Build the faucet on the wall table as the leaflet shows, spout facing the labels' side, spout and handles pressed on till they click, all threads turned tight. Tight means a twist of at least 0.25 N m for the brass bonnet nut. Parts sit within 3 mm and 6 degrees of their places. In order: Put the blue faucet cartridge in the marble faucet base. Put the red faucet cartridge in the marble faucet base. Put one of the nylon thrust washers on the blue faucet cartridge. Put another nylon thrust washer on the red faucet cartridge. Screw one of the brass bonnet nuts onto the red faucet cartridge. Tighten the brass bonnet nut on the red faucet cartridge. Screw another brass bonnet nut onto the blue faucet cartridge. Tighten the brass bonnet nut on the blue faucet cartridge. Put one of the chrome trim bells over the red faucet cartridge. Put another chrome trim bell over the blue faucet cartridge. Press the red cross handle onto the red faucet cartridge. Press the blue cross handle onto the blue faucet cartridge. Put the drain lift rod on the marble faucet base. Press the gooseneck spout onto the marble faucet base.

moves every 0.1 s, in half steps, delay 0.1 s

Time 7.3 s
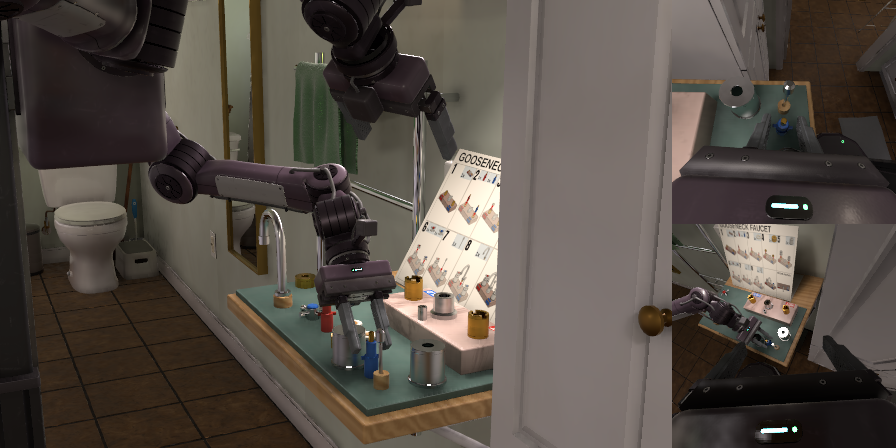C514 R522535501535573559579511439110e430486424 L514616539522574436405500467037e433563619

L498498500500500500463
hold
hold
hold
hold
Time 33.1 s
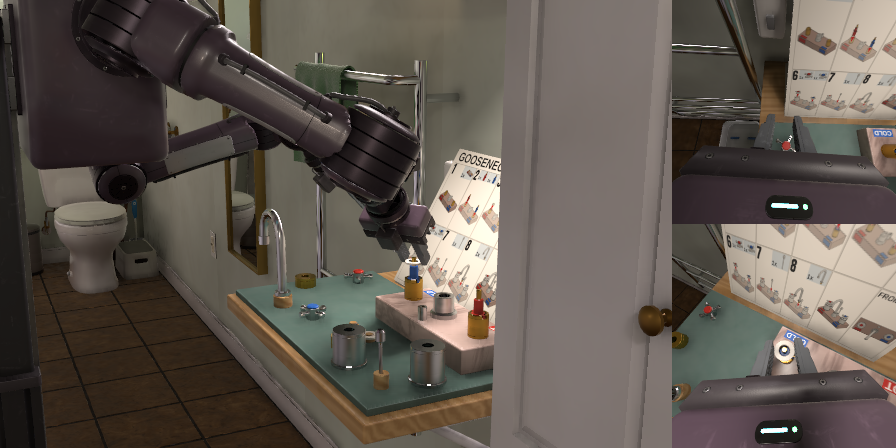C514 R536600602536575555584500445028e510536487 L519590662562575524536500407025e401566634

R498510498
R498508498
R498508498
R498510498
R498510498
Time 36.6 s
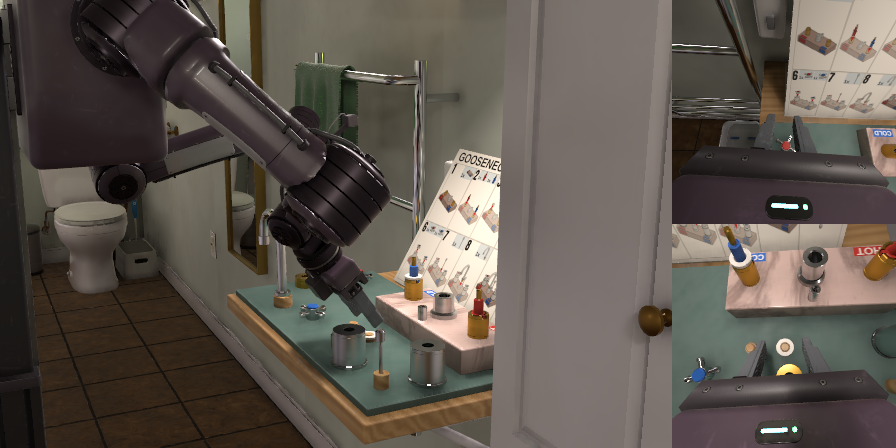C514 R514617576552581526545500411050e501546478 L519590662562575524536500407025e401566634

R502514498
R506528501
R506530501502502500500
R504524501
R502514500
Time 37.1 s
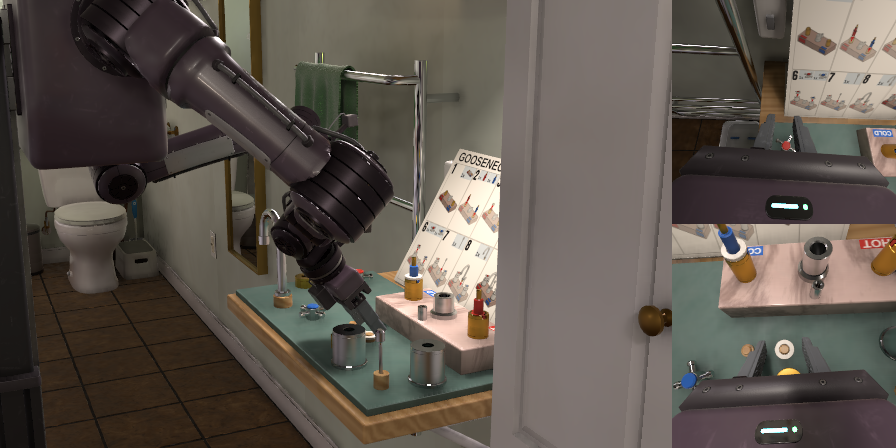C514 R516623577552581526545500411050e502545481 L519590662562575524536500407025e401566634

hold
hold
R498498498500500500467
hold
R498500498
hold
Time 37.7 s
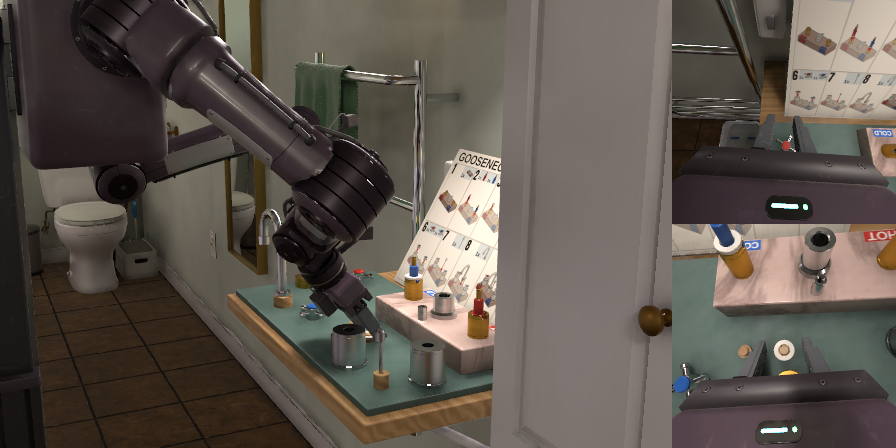C514 R516624577552581526545500411050e502545481 L519590662562575524536500407025e401566634

hold
hold
hold
hold
R498482500
R500462498
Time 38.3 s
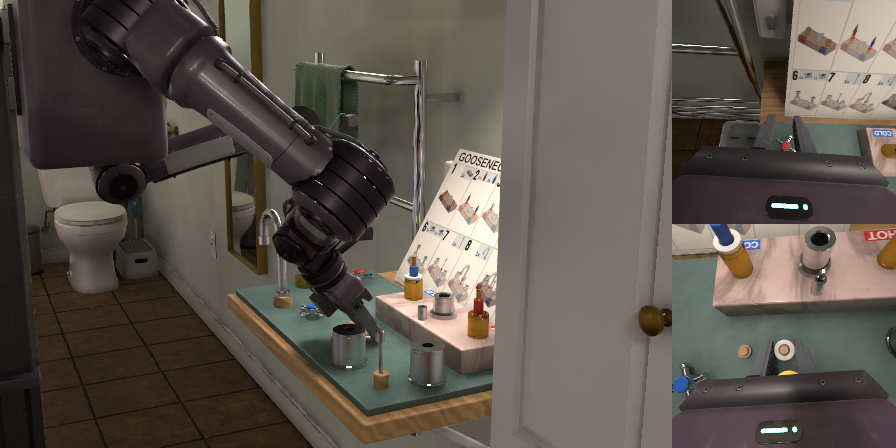C514 R516624577552581526545500411028e502545481 L519590662562575524536500407025e401566634

R510448490
R526440481500498500500
R553440470
R578444457500498500500
R588446451500498500500
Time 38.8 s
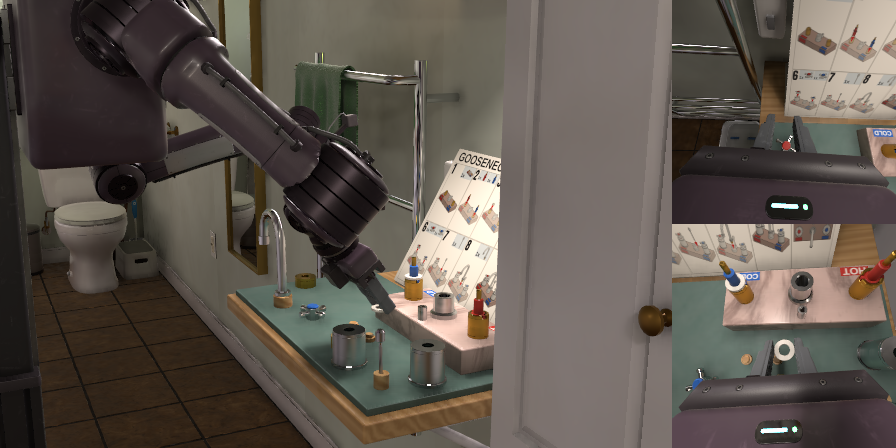C514 R523610574552581527546500411028e500545474 L519590662562575524536500407025e401566634

R588444451500496500500
R587444452
R585446454500498500500
R573458460500498500500
R560472465498498500500
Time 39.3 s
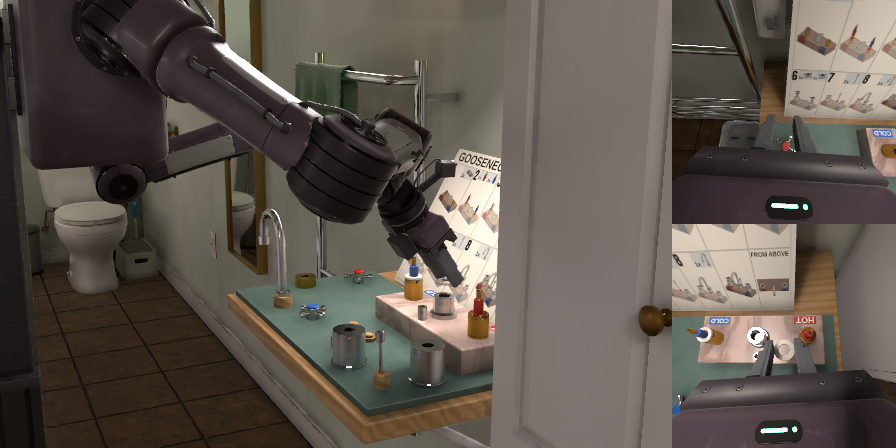C514 R547595560551581529548501412028e502535463 L519590662562575524536501407025e401566634

R537496479
R514514491
R500516498
hold
hold
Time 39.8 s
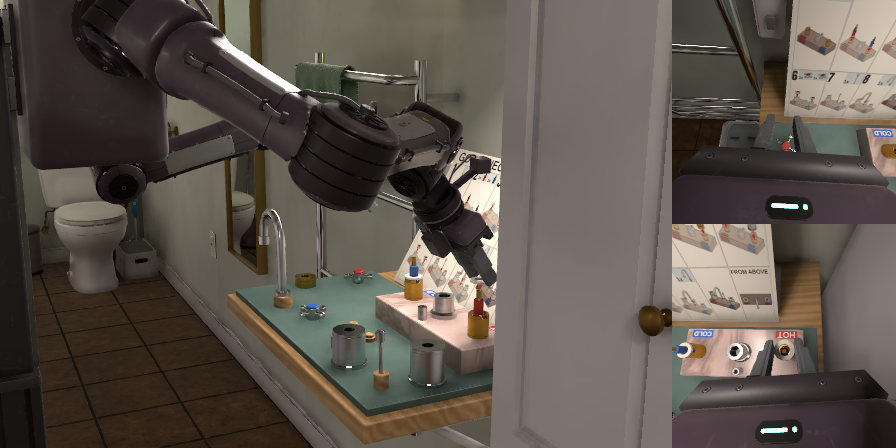C514 R557595555550582528549500413028e502532461 L519590662562575524536501407025e401566634

hold
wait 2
R498500500502498500500
R498504500
R496508497
R496508499
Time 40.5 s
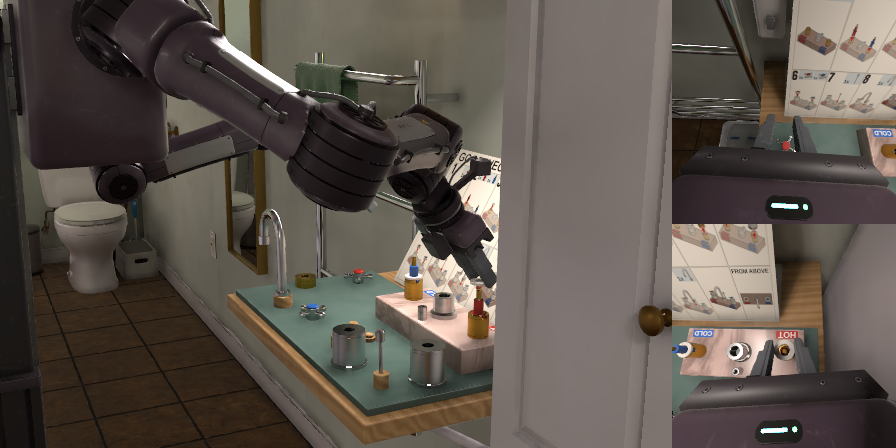C514 R557595556550581529550501413028e501532460 L519590662562575524536501407025e401566634

R498508500
R498508500
R498508500
R498510500
R496510499
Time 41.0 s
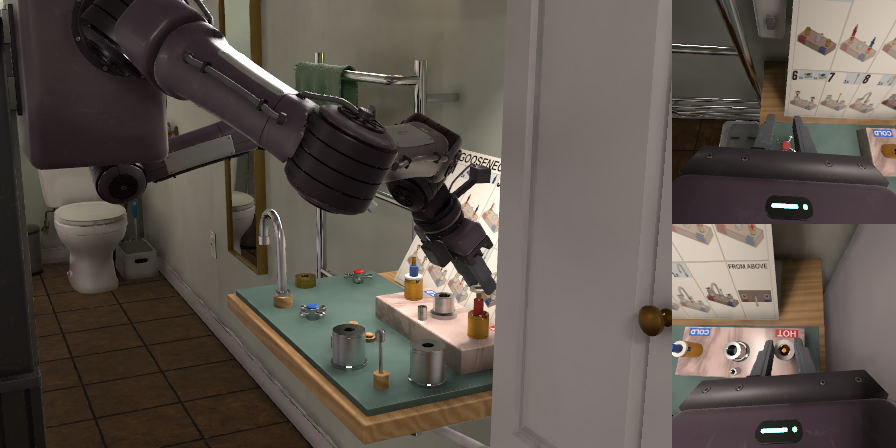C514 R557598555550581529550501413028e501533460 L519590662562575524536501407025e401566634

R496508499
R498508500
R498510500
R498510500
R498508500
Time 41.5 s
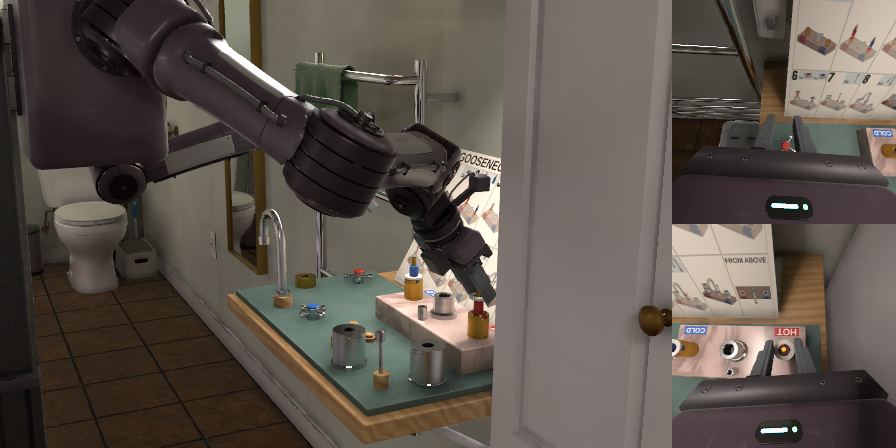C514 R556601556550582529550501413028e501534461 L519590662562575524536501407025e401566634

R498508500
R498508500
R498508500
R498508500
R498510500
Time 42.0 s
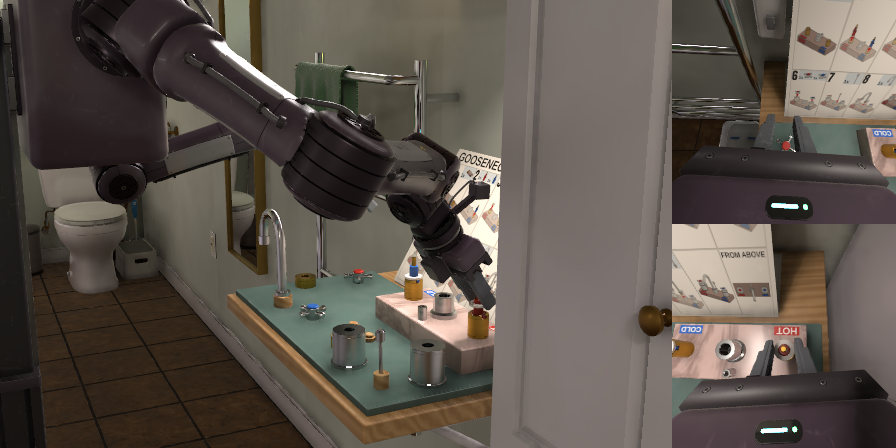C514 R557604556550581529550501413028e500535461 L519590662562575524536501407025e401566634

R496510497
R496506497
hold
hold
R498500500500500500512
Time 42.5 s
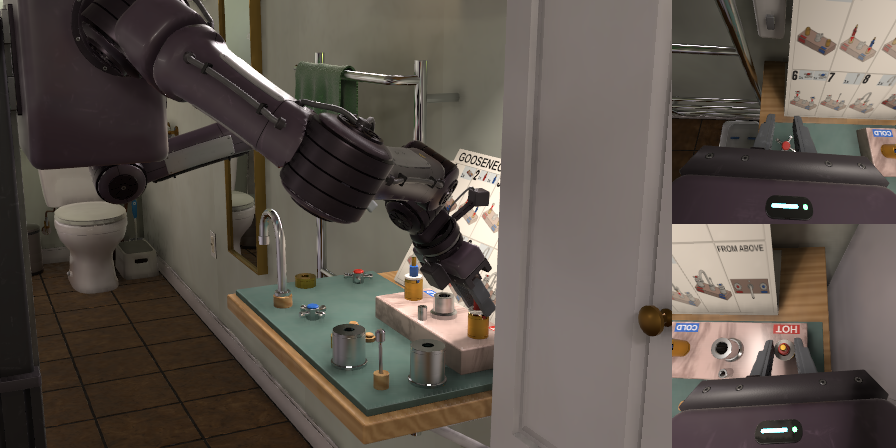C514 R556606555550581529550501413028e500535461 L519590662562575524536501407025e401566634

hold
hold
hold
hold
hold
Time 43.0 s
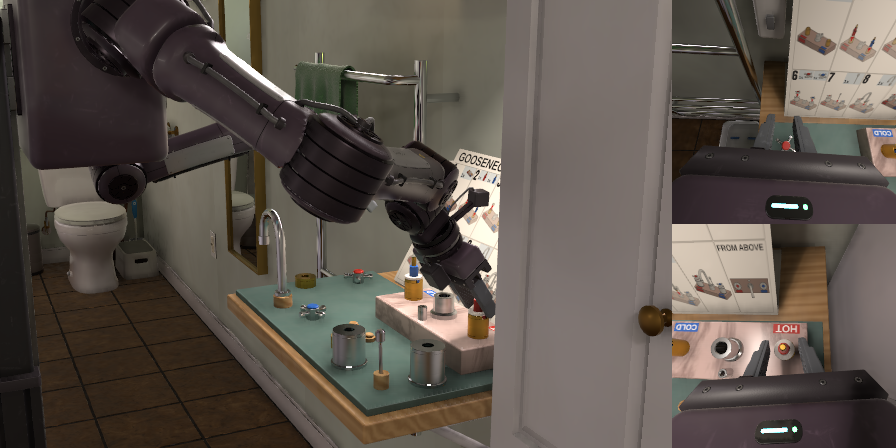C514 R556606555550582529550501413040e500535461 L519590662562575524536501407025e401566634

hold
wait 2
R498474500
R498450500
R494430501
R481428504495496503506
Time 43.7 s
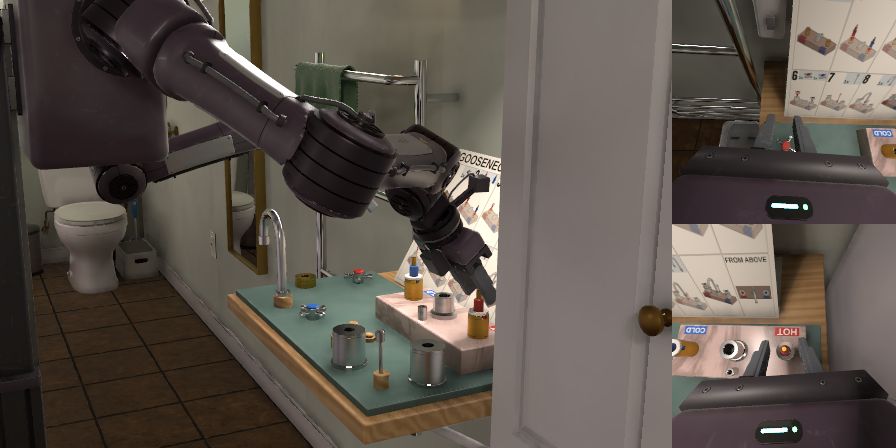C514 R556599556550581529550501413040e501534460 L519590662562575524536501407025e401566634

R444474515483488513500
R409532526473482521511
R394558531470478525500
R389560533472476527517e526510581
R385560532474474529500e536484585
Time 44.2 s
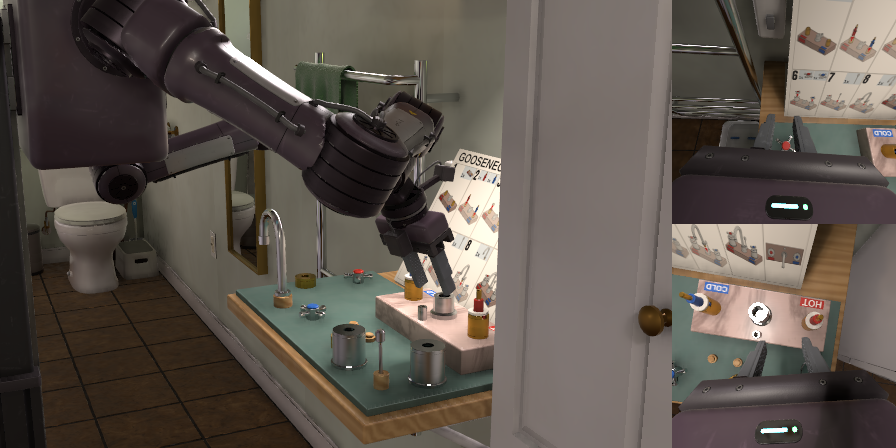C514 R533603562529594518565494424057e507536476 L519590662562575524536501407025e401566634

R388556528476474528504e535472589
R395554525478476528500e529472588
R406548522480478527500e519476586
R429536516486484520500e511482568
R453522511491488513500e505488546
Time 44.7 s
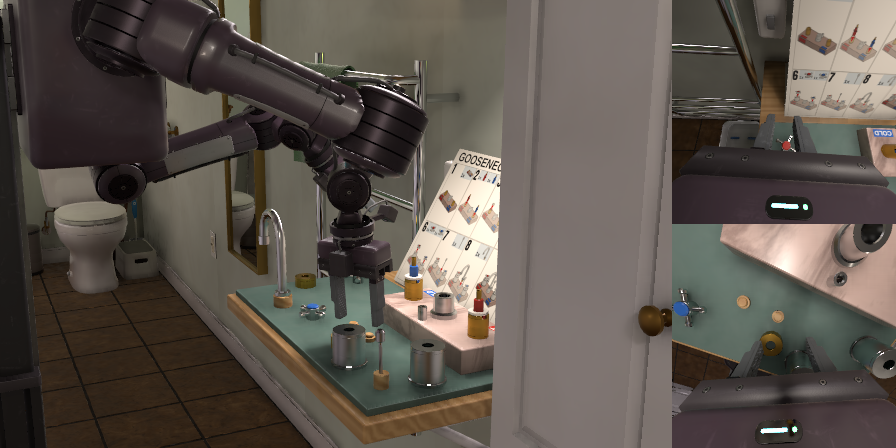C514 R508616569505600503580498440061e513531495 L519590662562575524536500407025e401566634

R475510503496494507500e501494525
R492502498499498504503
hold
R498498498
hold
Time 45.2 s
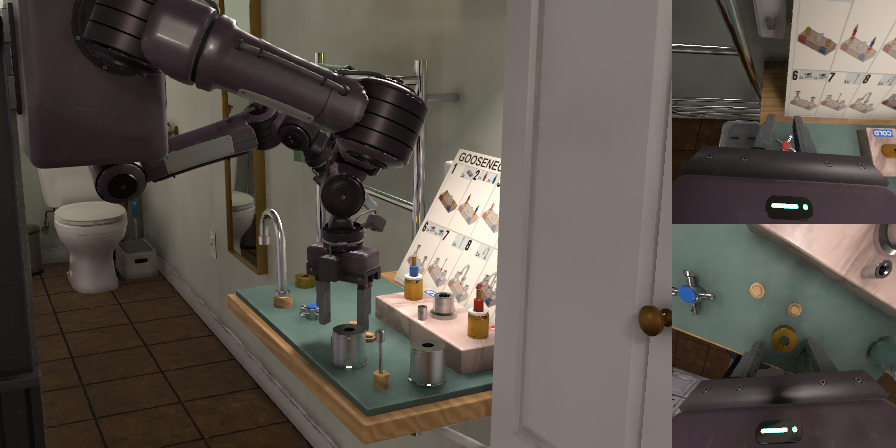C514 R504619570500600500582500443064e513529501 L519590662562575524536500407025e401566634

hold
hold
R500514498e503494507
R500530498e502494513
R500532500e498504512
R498526498e496508507
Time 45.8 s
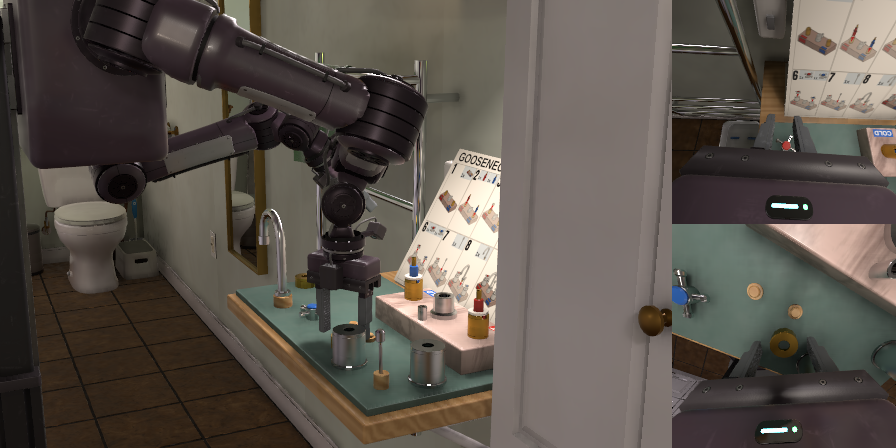C514 R504623570500600500582500443064e514528502 L519590662562575524536500407025e401566634

R498514498
R498504498
hold
R498498498500500500466
hold
hold
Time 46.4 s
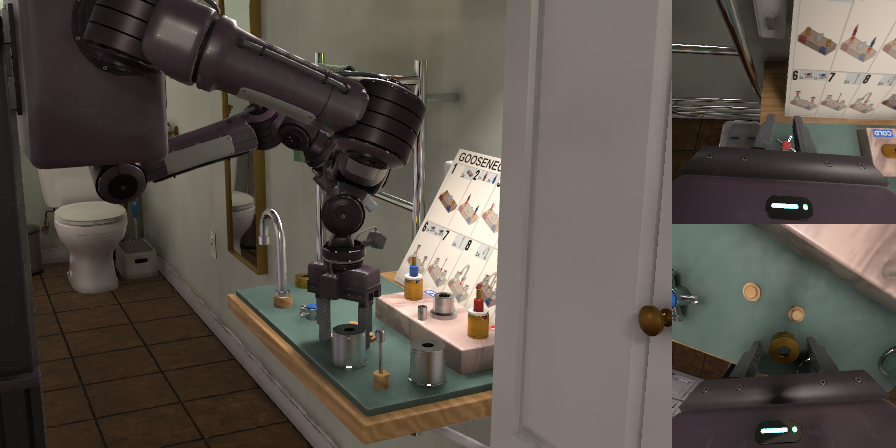C514 R504626570500600500582500443064e513529502 L519590662562575524536500407025e401566634

hold
hold
hold
hold
hold
R498476498
